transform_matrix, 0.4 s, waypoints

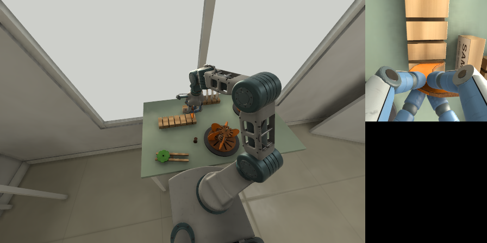R 534 -17 133, 11 0 -99, 69 -72 8, 10, tips 0 -14 158, 15 0 156, 0 15 157, -15 0 158. Base. Camera 13 150 725, 59 -11 -80, -18 -98 0
matrix: 0.715 0.690 0.114 0.534 0.694 -0.720 0.003 -0.017 0.084 0.077 -0.994 0.133; gripper: 0.010; thumb: 0.000 -0.014 0.158; index: 0.015 0.000 0.156; middle: 0.000 0.015 0.157; ring: -0.015 0.000 0.158
base: 0.000 0.000 0.000

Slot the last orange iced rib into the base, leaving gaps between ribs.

matrix: 0.639 0.762 0.105 0.498 0.765 -0.644 0.011 -0.044 0.075 0.073 -0.994 0.223; gripper: 0.000; thumb: 0.000 -0.008 0.155; index: 0.009 0.000 0.154; middle: 0.000 0.009 0.154; ring: -0.007 0.000 0.154
